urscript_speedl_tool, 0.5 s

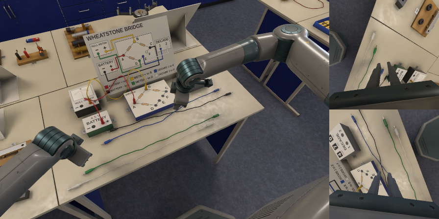R 70 691 532, -9 97 23, -13 22 -97, 24. L -292 698 300, -10 94 31, -85 -24 46, 24. Base. Camera 828, 2 81 59, 100 -3 0

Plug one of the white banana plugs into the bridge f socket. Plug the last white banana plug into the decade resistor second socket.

speedl(in_tool([0.131, 0.015, -0.004, -0.01, 0.48, -0.38]), a=5) # right
rq_move(207) # right
speedl(in_tool([0.068, -0.014, -0.010, 0.03, 0.52, 0.40]), a=5) # left
rq_move(207) # left
set_base([0.000, 0.000, 0.000])
